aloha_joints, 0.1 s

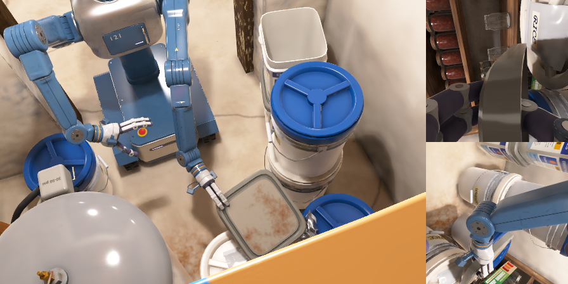R joints 140 7 110 67 -53 -162, 518 -70 693, 9 80 -60, -26 60 76, 126, tips 0 -75 146, 12 74 147, -12 74 147. L joints 85 -16 50 40 55 -31, 803 132 526, 95 27 -15, -18 10 -98, 7, tips 0 11 144, 12 -14 146, -12 -11 145. Torso joints 415. Camera 1345 49 2024, -47 8 -88, 33 94 -9
[1.476, -0.288, 0.877, 0.704, 0.959, -0.540, 0.05, 0.000, 0.011, 0.144, 0.012, -0.014, 0.146, -0.012, -0.011, 0.145, 2.447, 0.130, 1.927, 1.177, -0.924, -2.829, 1.00, 0.000, -0.075, 0.146, 0.012, 0.074, 0.147, -0.012, 0.074, 0.147, 0.415]

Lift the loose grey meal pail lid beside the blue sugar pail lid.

[1.540, -0.298, 0.952, 0.706, 0.978, -0.524, 0.00, 0.000, -0.015, 0.129, 0.012, 0.009, 0.134, -0.012, 0.008, 0.135, 2.448, 0.131, 1.929, 1.177, -0.923, -2.830, 1.00, 0.000, -0.075, 0.146, 0.012, 0.074, 0.147, -0.012, 0.074, 0.147, 0.415]
